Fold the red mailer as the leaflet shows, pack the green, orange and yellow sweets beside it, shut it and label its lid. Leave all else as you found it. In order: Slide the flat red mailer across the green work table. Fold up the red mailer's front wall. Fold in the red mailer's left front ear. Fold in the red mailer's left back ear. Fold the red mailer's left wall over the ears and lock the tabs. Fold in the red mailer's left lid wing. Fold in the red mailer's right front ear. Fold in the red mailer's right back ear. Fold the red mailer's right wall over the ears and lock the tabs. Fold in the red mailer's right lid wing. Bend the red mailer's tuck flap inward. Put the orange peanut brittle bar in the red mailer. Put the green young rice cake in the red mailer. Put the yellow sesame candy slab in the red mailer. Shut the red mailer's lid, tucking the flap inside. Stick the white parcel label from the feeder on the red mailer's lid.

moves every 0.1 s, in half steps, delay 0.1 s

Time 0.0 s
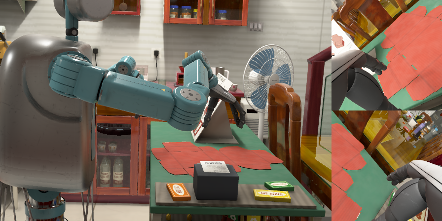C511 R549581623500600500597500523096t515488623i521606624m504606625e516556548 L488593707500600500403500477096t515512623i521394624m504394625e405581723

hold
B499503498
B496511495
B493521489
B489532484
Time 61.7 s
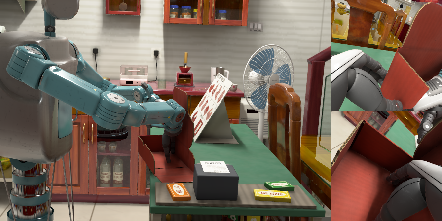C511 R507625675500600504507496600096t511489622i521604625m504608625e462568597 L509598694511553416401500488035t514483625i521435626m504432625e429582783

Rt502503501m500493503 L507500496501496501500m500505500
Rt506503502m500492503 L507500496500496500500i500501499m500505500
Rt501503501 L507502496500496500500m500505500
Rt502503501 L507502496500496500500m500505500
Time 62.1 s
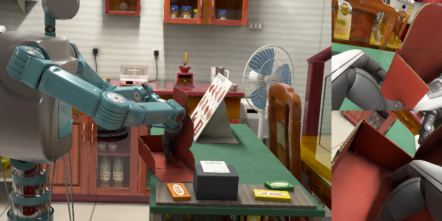C511 R507625675500600504507496600096t512490621i521604625m505608625e462568597 L510598694513553417401500485030t514484625i521439625m504438625e429583782

Rt505503501m499491502 L507502496499496501500t501496500i500501500m500503500
Rt501503501 L507500496499496501500t502489499i500505499m500501499
L509500495500496500500
Rt502503501m499490502 L509500495500496500500t502489499i500505499m500502499
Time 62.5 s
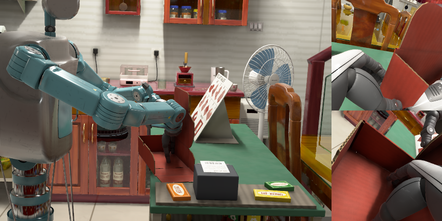C511 R507625675500600504507496600096t512490621i521604625m504608625e462568597 L511597693515553417402500482025t514481625i521440625m504440625e429584781

Rt505503501 L509500498500496500500i500506499m500504499
Rt503503501 L509500498500496500500t501491498i500506499m500505499
Rt504503502 L507500496500496500500t501489498i500507498m500505499
Rt500504502m499490503 L507500496500496500500t501487497i500507498
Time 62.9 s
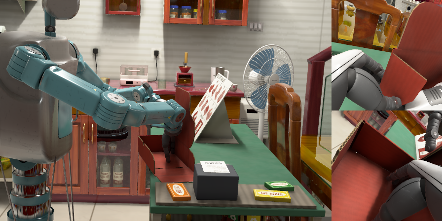C511 R507625675500600504507496600096t512489621i521604625m504608625e462568597 L512597693517553417402500480018t515477624i521444625m504443624e429586779

Rt500504501 L506500495500496500500t500487497i500507498m501504499
Rt501504501m499489503 Lt500488497i500507498m501504499
L504498496t500488497i499507498m500504499
Rt501504501 Lt500489497i499506498m500504499
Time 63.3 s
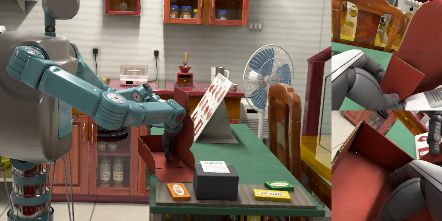C511 R507625675500600504507496600096t512489621i521604625m504608625e462568597 L513598693519553418403500477006t515470623i521449623m504448623e430587777

Rt502503501 Lt500488497i499506498m500504499
Rt505503501 Lt500488497i500507498m500504499
Rt501504501m500488502 Lt500487497i500508498m500504499
Lt500485496i500509497m500505499
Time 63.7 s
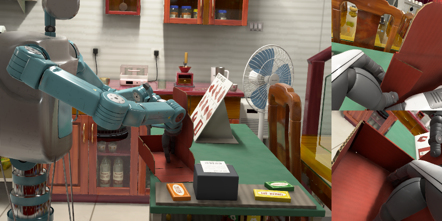C511 R507625675500600504507496600096t512489621i521604625m504607625e461568597 L513597693519553418403500477003t515468623i520451624m504449624e430587777

Rt502504501 Lt500483495i499511496m501506498
Rt505504502 Lt501481494i499511496m501507498
Rt500504502 Lt500483494i499510496m500505498
Rt501504502m500488503 Lt500488496i500506497m500503499
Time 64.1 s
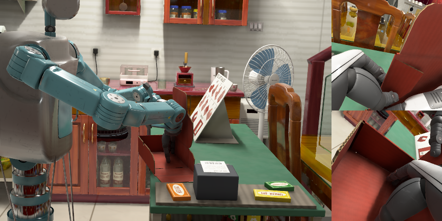C511 R507625675500600504507496600096t512488621i521604625m504607625e462568597 L513597693519553418403500477002t515468624i521452624m505451625e430587777

Lt499491498i500504499m500502500
Rt504504501 Lt499494499i500502500m500501500
L501502499t500497500i500501500m500501500
Rt500504501 L503502500t500500499i500500499m500500499
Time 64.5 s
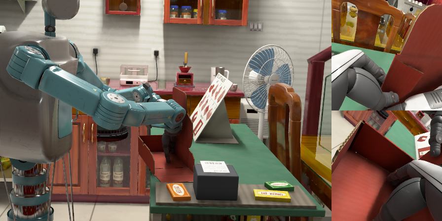C511 R507625675500600504507496600096t513489621i521604625m504607625e461568597 L513597693519553418403500477003t514469625i521452625m504450625e430587778

Rt501504501 L501502501t500500499i500499499m500499499
L503502503t500500499i500495501m500498499
Rt504503501 L504502510t500500499i500495500m500497500
Rt499504501 L508502520t500501499i500492501m500496500
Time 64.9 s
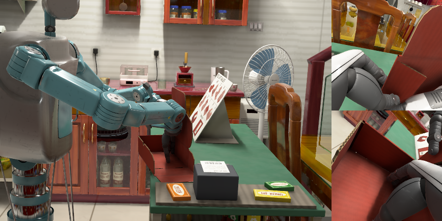C511 R507625675500600504507496600096t513489621i521604625m504607625e461568597 L513597694519553417403500478009t514474625i521450626m504448624e429587778

Rt500504501m499487502 L507500531t500505500i500483499m500486501
L507496543t501511500i500477498m500482501
Rt501504501 L502494550t501517500i500476499m500478501
Rt505504502 L499494555t501519499i500480500m500482500
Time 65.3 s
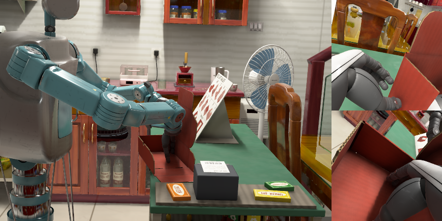C511 R507625675500600504507496600096t512489621i521604625m504607625e461568597 L514596700519553418403500477033t515481624i521432624m504434625e428584782

R496526501490506504500t500504502 L491496555503506500500t500515500i500485501m500482500
R492526515490514504500t501504502e505496512 L481500553506514500500t500507500
R490526525491520505500e505496514 L475502553508520500500t500500501
R489528529491522505500t504503501e503498521 L474504554510522502500t500497500
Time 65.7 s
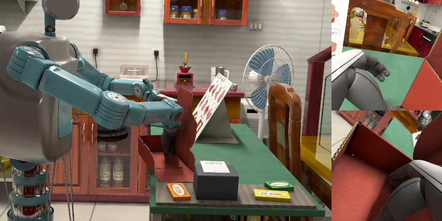C511 R506624678500600504513496599096t512489622i521604625m504598625e462568597 L510596712514556418401501484069t515497624i521414625m504414626e423573792

R489528532491522505500t504503501m500499503 L475506556510522502500t500497500
R489528535491520505500t501503500m500502502 L474506554508522503500
R489528535490520507500t504502501m500505502 L475504553508522503500t500499500
R487530533490522507500t500503501m500508502 L474504551508524500500
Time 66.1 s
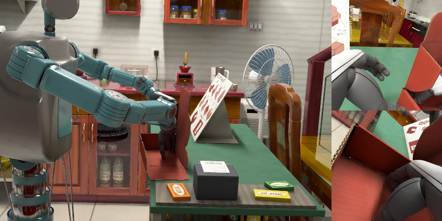C511 R505624686501600505528495596095t513490621i521604625m504595626e462567599 L503596723500561421400500500066t515494624i521413625m504413625e419559800

R488522525490516507500t501502501m500509501 L462504535513522499500
R488510508t503502501m500510501 L441502513517518498500
R492496497493502507500t500501501m501508500 L431502499521516497500
R493484495t499498501 L427502494524514497500
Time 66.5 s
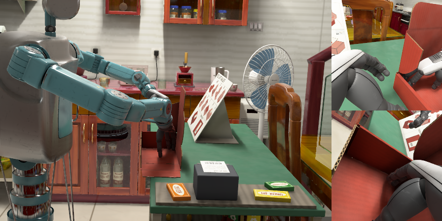C511 R503624690500600503536497593096t514493623i521604625m503606627e463567603 L493597730490570429401501514066t515494625i521413625m504413625e414551803

R483460491494494497500t499496500m501501499 L434502482527518497500
R465436480493486490500t501496500m500499499 L449502463530524494500
R459432467493496490500t503497500m500498499 L472504449532528490500
R465442462497520497500e501466448 L490506444529530487500
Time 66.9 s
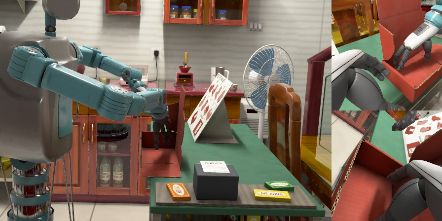C511 R498614686504600499532499595096t513489623i521604625m504608626e464563598 L480598725484583447404500529066t515494625i521413625m504413625e410544805

R472456458500544506500e495478453 L499508446529530487500
R481468455501558513500 L501508448529530487500
R486476453502566514500 L501506448529530487500
R488484451504568516500 L501508448529532487500
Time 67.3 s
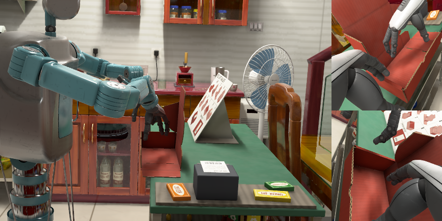C511 R493605677499600498561502579096t515488623i521604625m504607626e463558588 L480600714484594470413501549066t515494625i521413625m504413625e421557800

R490490444509568513500 L508510447527532486500e571538451
R491496437515568511500 L516512447526532484500
R490502430520568506500 L533516450523530484500
R487508424520568506500 L549520455519526482500
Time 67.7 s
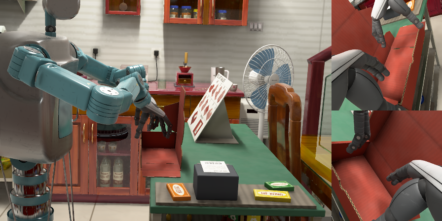C511 R490603663493599512594503534096t515488623i521604625m504607626e457563577 L484603703491600495429497570066t515494625i521413625m504413625e439567786

R483510423518566505500e456522443 L558520460516526479500
R480512423520566504500e454518447 L560520461515526478500
R483518440515550505500 L544536471511518485500
R491526470508528503500 L519564488505508493500
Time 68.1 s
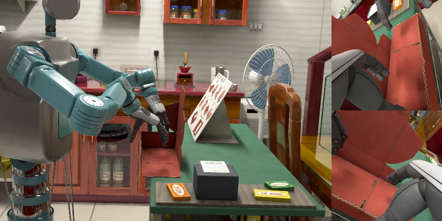C511 R487605649498596527600504493096t515488623i521604625m504607626e449566568 L495607696504600506441498581066t515494625i521413625m504413625e447570778

R499530493503512500500 L504578499
R499532499500506500500 L500576503
R499532496500504500500 L500560500
R500532494500506500500 L500546500
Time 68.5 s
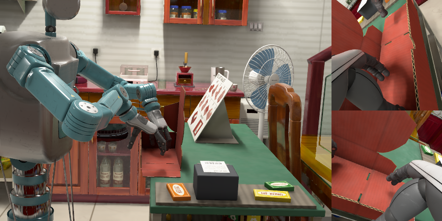C511 R487612647500596529598505483096t515488623i521604625m504607626e445571565 L497624695506600507442498582066t515494625i521413625m504413625e445577775

R502524496 L500528500
R501512499
R503504500 Li501496501
Li501495501
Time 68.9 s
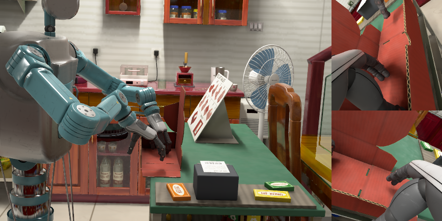C511 R487615646501596529598505481096t515488623i521604625m504607626e444572565 L497624694507600505442500582065t515494624i520416625m504413625e444578775

hold
Lt500499500i501494501
L497526506i502493501
R504500502 Li502492500
Lt500499500
